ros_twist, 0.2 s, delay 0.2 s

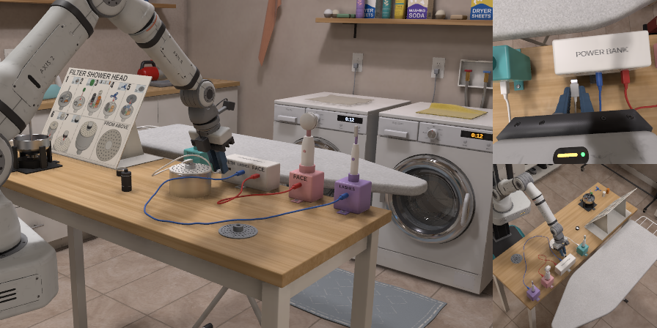R 705 159 52, 37 8 -92, 22 -98 1, 16. Base. Camera -149 -1018 434, 61 76 -25, 78 -62 2

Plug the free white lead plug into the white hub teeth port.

twist: {linear: {x: 0.031, y: 0.008, z: 0.000}, angular: {x: 0.00, y: 0.04, z: 0.02}}
gripper: {position: 0.000}
cmd_vel: {linear: {x: 0.000, y: 0.000}, angular: {z: 0.00}}
